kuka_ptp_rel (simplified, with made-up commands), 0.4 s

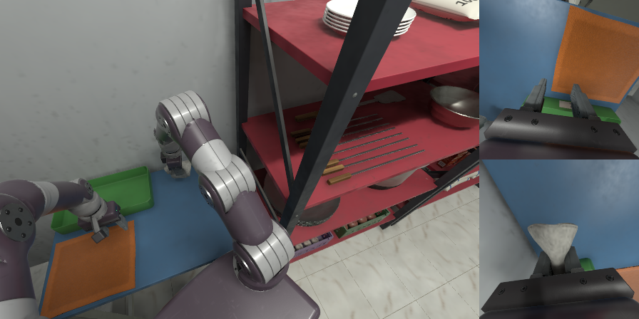R joints 7 48 0 92 -1 33 -62, 545 -249 947, 11 -3 -99, -83 55 -11, 22. L joints -19 38 14 90 0 38 -4, 479 44 956, 1 0 -100, 39 92 0, 48. Torso joints 750. Base. Camera -2 -57 1622, 46 -46 -76, -71 -71 0

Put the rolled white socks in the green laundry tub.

R: PTP_REL {A1 -6.35, A2 6.50, A3 -2.18, A4 -10.99, A5 -1.69, A6 3.46, A7 37.31}
R: GRIP(13.2)
L: PTP_REL {A1 -0.01, A2 -0.09, A3 0.03, A4 0.10, A5 -0.01, A6 -0.06, A7 0.01}
